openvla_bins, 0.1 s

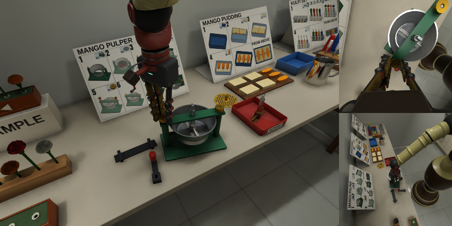R -17 6 537, 7 75 66, 78 37 -51, 25. Base. Camera 506, -7 -75 -65

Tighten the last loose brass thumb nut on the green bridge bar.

128 128 128 131 162 158 40 128 128 128
